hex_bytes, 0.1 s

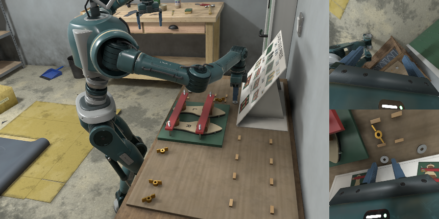R 279 677 1170, -1 100 0, 29 0 96, 40. L -117 443 1622, -1 100 0, 97 1 22, 110. Base. Camera 730, -4 53 85, 100 8 0

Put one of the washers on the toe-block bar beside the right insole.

8017FD80E800800800A8B800800800800800800000800800800
